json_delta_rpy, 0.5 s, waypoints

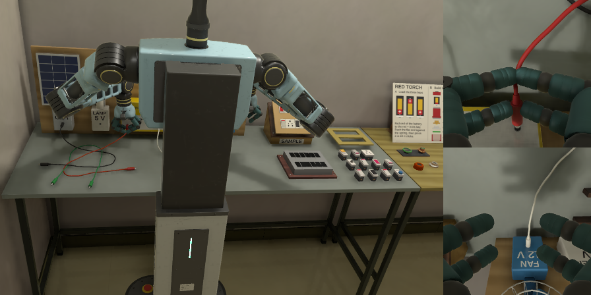R 352 -250 177, 17 -1 -99, 0 100 -1, 39, tips 19 -28 112, 19 28 112, -19 28 112, -19 -28 112. L 448 214 60, -1 -7 -100, 5 100 -7, 0, tips 19 5 109, 19 -7 109, -19 -11 107, -19 10 107. Base. Camera -1074 146 874, 85 -19 -49, -16 -98 10

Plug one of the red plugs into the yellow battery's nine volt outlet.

{"right": {"position": {"x": -0.2, "y": -0.2, "z": 0.0}, "thumb": {"thumb_x": 0.0, "thumb_y": -0.2, "thumb_z": 0.1}, "index": {"index_x": 0.0, "index_y": 0.6, "index_z": 0.1}, "middle": {"middle_x": 0.0, "middle_y": 0.3, "middle_z": 0.1}, "ring": {"ring_x": 0.0, "ring_y": -0.3, "ring_z": 0.1}}, "left": {"position": {"x": 8.1, "y": -0.4, "z": -1.1}, "rotation": {"roll": 0.0, "pitch": -0.1, "yaw": 0.0}, "thumb": {"thumb_x": 0.0, "thumb_y": -11.2, "thumb_z": -10.1}, "index": {"index_x": 0.0, "index_y": 16.7, "index_z": -15.7}, "middle": {"middle_x": 0.0, "middle_y": 14.1, "middle_z": -11.4}, "ring": {"ring_x": 0.0, "ring_y": -14.2, "ring_z": -11.3}}}
